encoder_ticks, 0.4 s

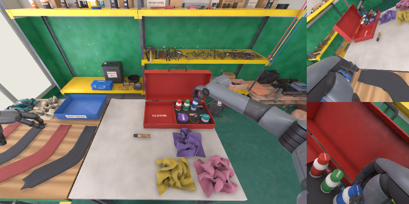R joints 55 57 -58 75 67 -45 18, 734 -300 947, 2 0 -100, 97 25 2, 19, tips 17 29 123, 25 66 124, 6 63 124, -14 43 56. L joints -18 62 42 106 98 -93 -47, 394 530 1056, 0 1 -100, -69 72 1, 96, tips 17 13 122, 29 -106 123, 6 -107 125, -18 -107 121. Torso joints 700. Base. Head 0 42. Camera 134 0 1461, 74 0 -67, 0 -100 0
2669,2696,1387,2906,2805,1536,2248,19,17,29,123,25,66,124,6,63,124,-14,43,56,1847,2757,2527,3254,3159,986,1519,96,17,13,122,29,-106,123,6,-107,125,-18,-107,121,700,0,0,2048,2049,2527

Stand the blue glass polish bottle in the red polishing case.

2665,2689,1385,2896,2802,1544,2245,5,19,45,119,24,57,122,6,57,122,-13,43,56,1847,2757,2527,3254,3159,986,1519,96,17,13,122,29,-106,123,6,-107,125,-18,-107,121,700,0,0,2048,2048,2526
